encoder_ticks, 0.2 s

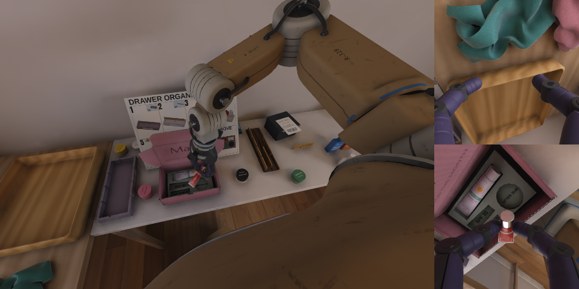R joints 101 21 -110 118 -64 -3 -15, 331 -129 139, 5 13 -99, -93 -34 -10, 12, tips 0 -14 146, 0 14 146. L joints 94 76 -99 136 -84 -28 38, 327 442 161, 36 19 -91, 31 90 31, 59, tips 0 38 146, 0 -37 147. Torso joints 552. Base. Head -32 52. Camera 82 -38 614, 52 -33 -79, -53 -85 0
3199,2286,793,3387,1323,2016,1873,12,0,-14,146,0,14,146,3115,2915,922,3598,1090,1731,2476,59,0,38,146,0,-37,147,552,0,0,2048,1685,2639

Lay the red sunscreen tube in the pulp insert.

3152,2278,809,3339,1346,1983,1994,0,0,-9,144,0,6,143,3115,2915,922,3598,1091,1731,2476,59,0,39,147,0,-38,147,552,0,0,2048,1685,2639
